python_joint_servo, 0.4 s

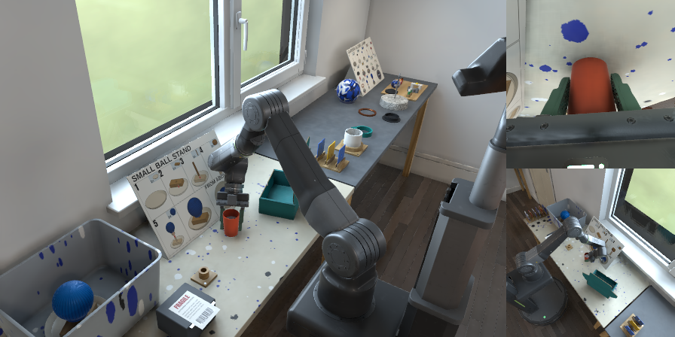R joints 18 62 70 24 76 32, 528 -123 28, -27 50 -82, -88 -48 0, 52. Torso joints 426. Base. Camera -146 806 976, 46 -72 -52, -84 -55 2
arm.servo_j([0.315, 1.087, 1.216, 0.419, 1.326, 0.551])
arm.gripper.move(0.052)
torso.move(0.426)
base.move(0.000, 0.000, 0.000)

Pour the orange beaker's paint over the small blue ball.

arm.servo_j([0.313, 1.031, 1.225, 0.417, 1.369, 0.572])
arm.gripper.move(0.048)
